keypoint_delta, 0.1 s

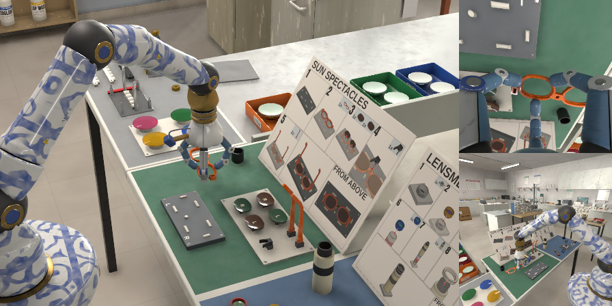R -66 978 1435, 0 100 0, 3 0 100, 46, tips 0 -31 133, 27 15 133, -27 15 132. Base. Camera 1033, -1 54 84, 100 1 0

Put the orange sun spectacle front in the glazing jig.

R496492451502500513497501484t500502499i496497498m504498499 B500500500
